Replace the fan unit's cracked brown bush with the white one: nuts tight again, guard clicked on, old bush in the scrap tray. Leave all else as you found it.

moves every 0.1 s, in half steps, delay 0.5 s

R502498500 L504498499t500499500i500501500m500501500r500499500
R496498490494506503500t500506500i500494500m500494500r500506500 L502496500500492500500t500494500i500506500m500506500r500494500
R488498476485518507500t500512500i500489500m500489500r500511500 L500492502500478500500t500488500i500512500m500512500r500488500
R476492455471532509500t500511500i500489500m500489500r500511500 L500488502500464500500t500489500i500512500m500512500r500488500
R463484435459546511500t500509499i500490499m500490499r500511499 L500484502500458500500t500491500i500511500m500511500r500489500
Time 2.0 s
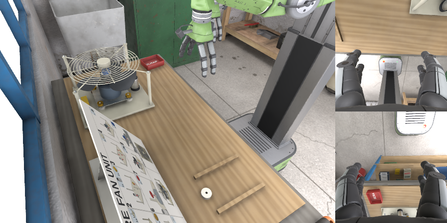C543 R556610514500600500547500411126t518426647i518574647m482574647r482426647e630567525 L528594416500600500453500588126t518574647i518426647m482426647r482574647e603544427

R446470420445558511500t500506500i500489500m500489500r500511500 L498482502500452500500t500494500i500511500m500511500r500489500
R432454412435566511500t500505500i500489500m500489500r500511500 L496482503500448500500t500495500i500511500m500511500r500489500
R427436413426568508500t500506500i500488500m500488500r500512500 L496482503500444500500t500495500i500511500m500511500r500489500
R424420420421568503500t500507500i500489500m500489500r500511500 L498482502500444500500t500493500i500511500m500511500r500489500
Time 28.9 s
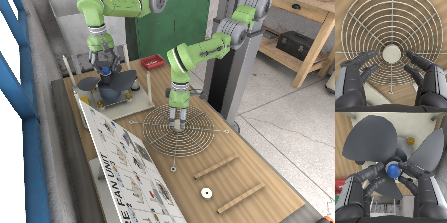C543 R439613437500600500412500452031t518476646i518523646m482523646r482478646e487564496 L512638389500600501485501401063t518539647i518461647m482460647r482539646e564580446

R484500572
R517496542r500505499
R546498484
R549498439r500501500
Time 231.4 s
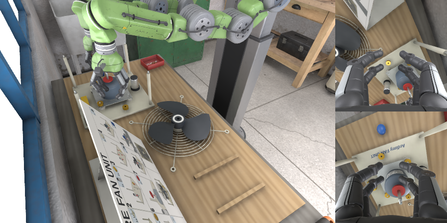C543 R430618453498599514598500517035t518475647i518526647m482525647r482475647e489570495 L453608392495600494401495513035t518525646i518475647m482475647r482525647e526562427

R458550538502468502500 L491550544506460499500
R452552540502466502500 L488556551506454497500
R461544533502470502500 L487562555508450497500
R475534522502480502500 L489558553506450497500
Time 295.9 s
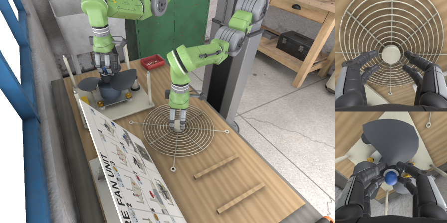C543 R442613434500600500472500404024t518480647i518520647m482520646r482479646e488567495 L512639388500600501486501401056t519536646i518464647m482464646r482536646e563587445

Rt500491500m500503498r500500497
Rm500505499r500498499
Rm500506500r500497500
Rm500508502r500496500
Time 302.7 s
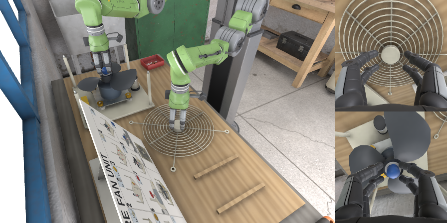C543 R438613437501600500517500401033t518475646i518525646m482527647r482475647e485565496 L512639388500600501486501401056t519536646i518464647m482464646r482536646e563587445

R421502499
R437500476
R484498466
R548496482
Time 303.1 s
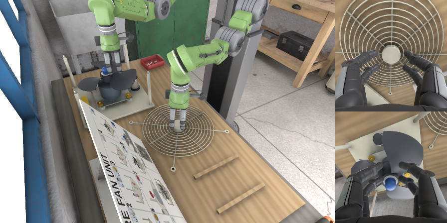C543 R448612438500600499517499401033t518475646i518525646m482525647r482474647e491571498 L512639389500600501486501401056t519536646i518464647m482464646r482536646e563587445

R581494509
R564498534
R519496541
R458500525
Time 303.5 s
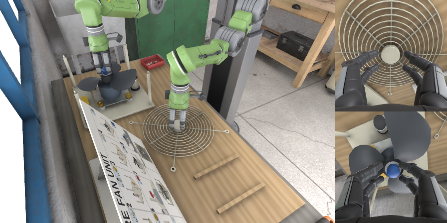C543 R437613437501600500517500401033t518475646i518525646m482527647r482475647e485565496 L512639388500600501486501401056t519536646i518464647m482464646r482536646e563587445

R422502497
R439500474
R484498466m500494498
R546496484m500498499
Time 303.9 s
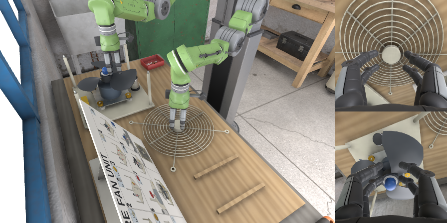C543 R448612438500600499517500401033t518475646i518525646m482525647r482474647e491571498 L512639389500600501486501401056t519536646i518464647m482464646r482536646e563587445

R581494509
R564498534
R519496539
R458500525
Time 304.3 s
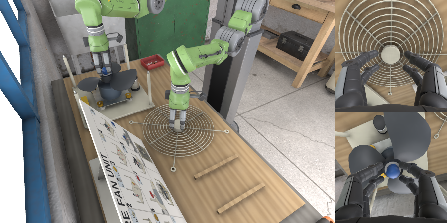C543 R438613437501600500517500401033t518475646i518525646m482527647r482475647e485565496 L512639388500600501486501401056t519536646i518464647m482464646r482536646e563587445

R423502499
R437500476m500499500
R484498466m500494499
R546496482
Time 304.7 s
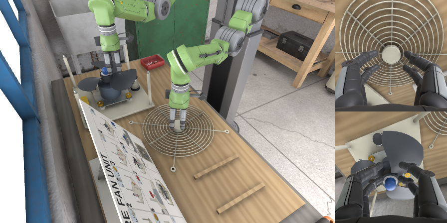C543 R448612437500600500517500401033t518475646i518525646m482525646r482474647e491571498 L512639389500600501486501401056t519536646i518464647m482464646r482536646e563587445

R581494509m500499500
R564498534
R519496541
R460500525
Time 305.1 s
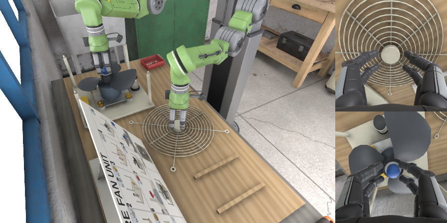C543 R437613436501600501517500401033t518475646i518525646m482526647r482475647e485565496 L511639388500600501486501401056t519536646i518464647m482464646r482536646e563587445

R422502497
R437500474
R484498466m500494499
R546496484
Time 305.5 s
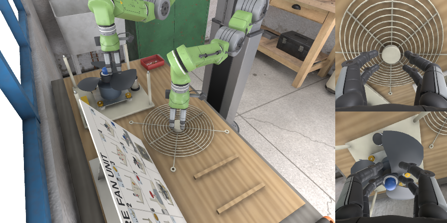C543 R448612437500600500517500401033t518475646i518525646m482525646r482474647e491572498 L512639388500600501486501401056t519536646i518464647m482464646r482536646e563587445

R581494509m500499500
R564498534
R519496539
R458500525
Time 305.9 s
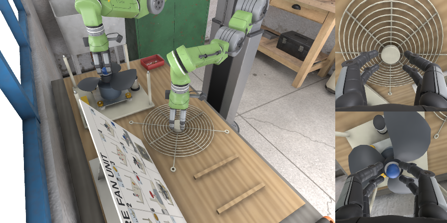C543 R437613436501600501517500401033t518475646i518525646m482526647r482475647e485565496 L511639388500600501486501401056t519536646i518464647m482464646r482536646e563587445

R423502499
R439500476m500499500
R484500466m500494499
R546496482
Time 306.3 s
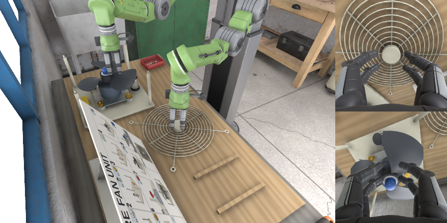C543 R448612438500600499517500401033t518475646i518525646m482525647r482474647e491572498 L512639389500600501486501401056t519536646i518464647m482464646r482536646e563587445

R576494507t500497500i500503500m500502499r500497500
R546498521m500503500
R491496518
R471498511
